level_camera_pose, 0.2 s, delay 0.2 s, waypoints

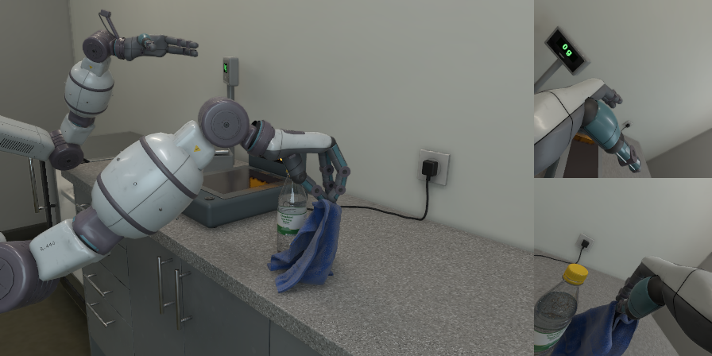R 121 263 837, 44 89 10, 87 -45 18, 0, tips 23 47 154, 30 65 156, 6 61 152. L -275 -2 1382, 70 11 -70, -71 0 -71, 119, tips 21 13 152, 30 -130 154, 6 -130 154. Camera 446, 0 27 96, 100 -2 0
R530566459544589510587455518000t500500500i500500500m500500500 L431499595570511430429500429119t500500500i500500500m500500500

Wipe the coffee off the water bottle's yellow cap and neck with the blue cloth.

R536564452544589510587455519000t503534484i498474488m500495497
